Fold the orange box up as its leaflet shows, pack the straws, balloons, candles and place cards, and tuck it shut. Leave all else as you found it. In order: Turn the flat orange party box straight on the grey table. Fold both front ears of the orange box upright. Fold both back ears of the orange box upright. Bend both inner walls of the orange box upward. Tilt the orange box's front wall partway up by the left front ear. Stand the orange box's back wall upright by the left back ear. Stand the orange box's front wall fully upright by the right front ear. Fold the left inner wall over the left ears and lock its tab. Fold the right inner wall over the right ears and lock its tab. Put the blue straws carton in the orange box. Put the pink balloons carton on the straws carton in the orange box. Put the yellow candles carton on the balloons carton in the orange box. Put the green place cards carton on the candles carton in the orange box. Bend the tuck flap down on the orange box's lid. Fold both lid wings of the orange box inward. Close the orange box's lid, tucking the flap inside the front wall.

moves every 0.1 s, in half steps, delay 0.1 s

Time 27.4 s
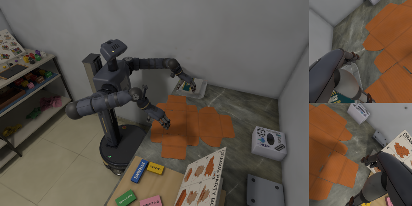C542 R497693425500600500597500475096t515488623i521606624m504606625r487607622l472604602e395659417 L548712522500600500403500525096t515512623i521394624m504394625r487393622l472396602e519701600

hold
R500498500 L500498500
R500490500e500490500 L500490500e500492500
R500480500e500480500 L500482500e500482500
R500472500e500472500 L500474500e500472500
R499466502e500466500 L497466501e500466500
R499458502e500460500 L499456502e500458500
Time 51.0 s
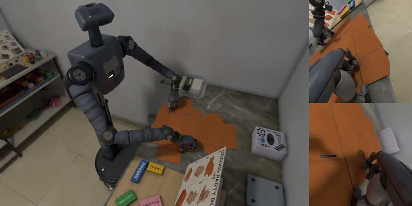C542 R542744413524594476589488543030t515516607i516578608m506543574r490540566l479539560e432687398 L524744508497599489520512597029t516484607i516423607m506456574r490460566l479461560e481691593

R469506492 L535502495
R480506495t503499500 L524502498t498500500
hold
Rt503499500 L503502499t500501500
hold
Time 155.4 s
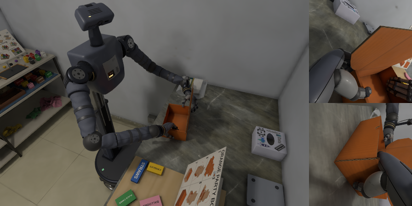C542 R520737437558581496520491597003t516532624i523550624m501551626r487552622l472552610e422676382 L549723485453525415412485545051t516487624i521421625m504420625r487420621l472418609e485697580

Rm504488493l501496498
hold
R498508493501498496500e492500497 Lt487495498
R498510493497498497500
R500512494492498497500
R499514496492498499500 L506510502
R499516496t504538481i496483491m504487492l501498499
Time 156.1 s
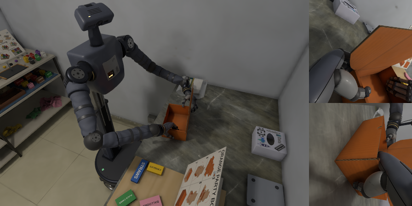C542 R520737437557582492519497598003t516533624i523551624m502551625r487551622l472551609e424674382 L549723485453525415412485545050t515486624i521421625m504420625r487420621l472418609e485697580

R500518494 L508510501
R500520494501502496500
R502522494503502497500
R502524494503500497500 L508510501
R502528494503500497500i497484492m503490495
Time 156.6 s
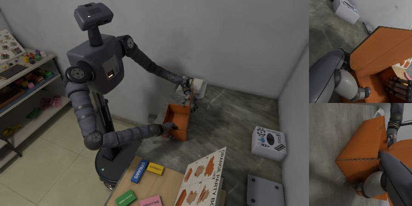C542 R520737437557582493519495598003t516532624i522550624m502550625r487551622l472551609e424674382 L549723485453525415412485545051t514487624i521421625m504420625r487420621l472418609e485697579

hold
R502530494504500495500 Lt489494498
R504532495
R504534495
Lt489495499
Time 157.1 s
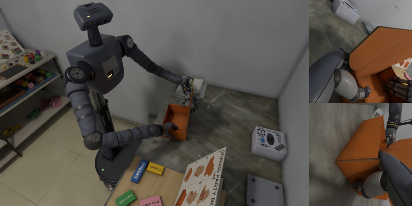C542 R520738437557582493520494598003t515532624i520550624m502550625r487551622l471552609e424675383 L549722485453525415412486545050t514485624i521421625m504420625r487420621l472418609e485697579

R504534495504498495500
hold
hold
R504536495 Lt490497498i500498500m500499500r500498500l500498500
R504536495501498496500 L513512500t490501499i500495501m500496501r500496500l500496500
R504538495 Lt490502499
